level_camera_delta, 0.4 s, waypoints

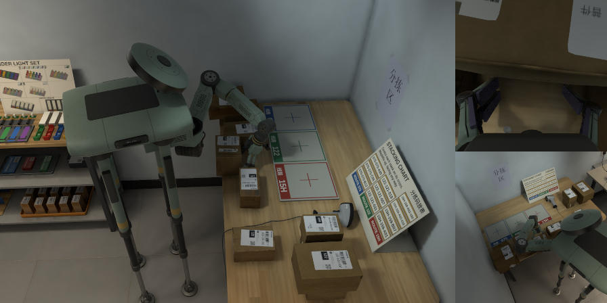R 73 1414 1417, -42 91 -2, -14 -5 99, 110. Base. Camera 1438, 0 69 73, 100 1 0

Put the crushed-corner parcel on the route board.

R480500500500500501499 B500500500
